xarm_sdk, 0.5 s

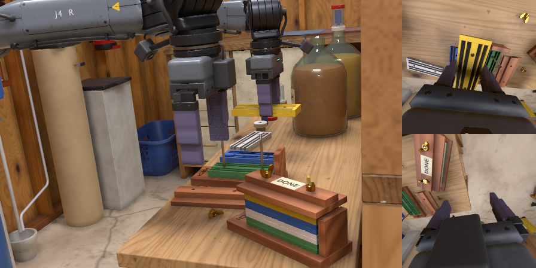R 262 -291 926, 0 0 -100, 0 -100 0, 94. L 245 148 872, 0 0 -100, -5 -100 0, 55. Base. Camera 495 -854 1111, -38 89 -27, 93 36 -10
right.set_servo_cartesian([261.7, -291.4, 926.3, -180.0, 0.0, 0.0])
right.set_gripper_position(850)
left.set_servo_cartesian([245.4, 147.7, 871.6, 180.0, -0.2, -2.6])
left.set_gripper_position(499)
base.move(0.0, 0.0, 0.0)

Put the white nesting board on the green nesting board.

right.set_servo_cartesian([262.0, -291.1, 926.2, -180.0, 0.0, 0.0])
left.set_servo_cartesian([289.6, 251.4, 788.7, 180.1, -0.1, -3.2])
left.set_gripper_position(409)
base.move(-0.1, 0.0, 0.0)
